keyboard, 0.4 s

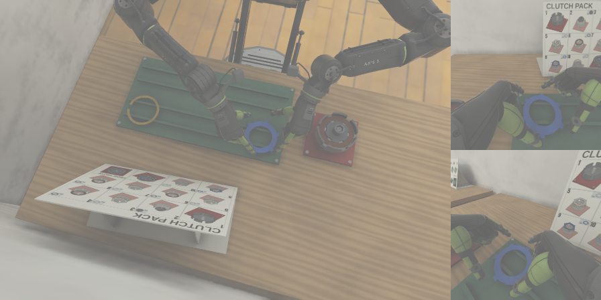R 47 832 318, 58 81 4, 8 0 -100, 72, tips 15 -12 123, 15 106 124, 6 44 74, -10 41 66, -22 39 60. L 124 830 321, -57 82 -4, -6 0 100, 72, tips 16 12 123, 15 -105 124, 6 -44 74, -10 -40 66, -21 -39 59. Base. Camera 881, -3 95 30, 100 3 0

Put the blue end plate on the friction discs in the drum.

R> a2 f5 s1 x1 L> a3 f5 w1
